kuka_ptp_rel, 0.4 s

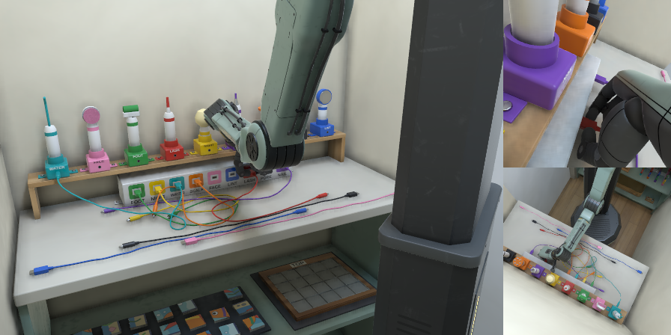R joints 34 20 74 -36 -82 98, 497 -427 34, 22 -12 -97, -58 -81 -3, 1, tips 19 42 128, 24 71 130, 8 54 76, -14 52 67. Torso joints 805. Base. Camera -204 632 533, 52 -78 -35, -84 -55 -2

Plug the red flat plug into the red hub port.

PTP_REL {A1 0.02, A2 -1.16, A3 2.01, A4 0.06, A5 -0.59, A6 -0.45}
GRIP(2.4)
SET_thumb({thumb_x -5.7, thumb_y -20.8, thumb_z 11.0})
SET_index({index_x -4.7, index_y 19.4, index_z 11.0})
